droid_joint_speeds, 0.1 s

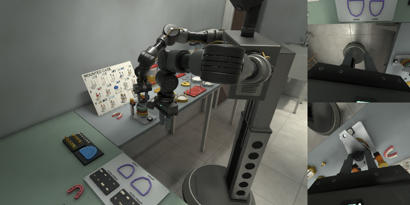R joints 100 -6 -129 67 -56 24 -134, 595 -34 131, 0 0 -100, 86 52 0, 36. L joints 123 54 -123 123 -75 12 12, 432 374 251, 0 0 -100, 60 -80 0, 32. Torso joints 834. Base. Camera 407 1061 755, 9 -86 -50, -99 -11 0

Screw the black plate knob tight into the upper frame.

[0.09, -0.05, -0.22, 0.07, 0.26, 0.10, -0.84, 1.00, 0.00, -0.01, 0.00, 0.00, 0.00, 0.00, 0.00, 0.71, 0.000, 0.000, 0.000, 0.00]
